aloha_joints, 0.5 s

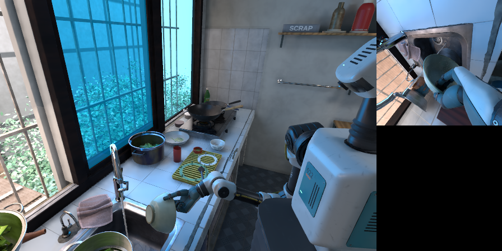R joints -13 9 125 26 -48 158, 476 -213 206, 91 37 21, 22 1 -97, 0, tips 15 41 123, 23 55 125, 6 55 124, -10 43 56, -22 42 51. Torso joints 432. Base. Camera 351 407 819, 6 -91 -41, -100 -7 2
[-0.224, 0.159, 2.180, 0.454, -0.839, 2.763, 0.00, 0.015, 0.041, 0.123, 0.023, 0.055, 0.125, 0.006, 0.055, 0.124, -0.010, 0.043, 0.056, -0.022, 0.042, 0.051, 0.432, 0.000, 0.000, 0.000]

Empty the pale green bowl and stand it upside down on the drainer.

[-0.222, 0.156, 2.176, 0.457, -0.834, 2.756, 0.00, 0.017, 0.064, 0.112, 0.021, 0.046, 0.121, 0.006, 0.048, 0.121, -0.011, 0.043, 0.056, -0.021, 0.041, 0.051, 0.433, 0.000, 0.000, 0.000]
